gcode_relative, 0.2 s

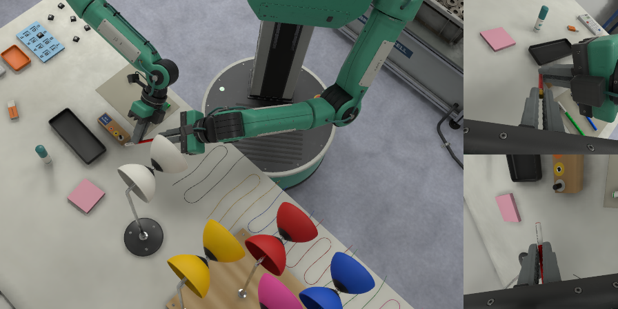R 449 -420 103, 58 -30 -75, -62 44 -65, 6. L 459 -342 147, -1 -83 -55, -97 -14 22, 7. Camera 1059 -175 1437, -41 2 -91, -9 99 6

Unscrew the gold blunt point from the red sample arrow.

T1 G91 G1 X0.0 Y0.0 Z0.0 A0.0 B0.0 C0.0 S0.0
T2 G91 G1 X0.2 Y0.8 Z0.6 A0.4 B0.3 C0.1 S19.5
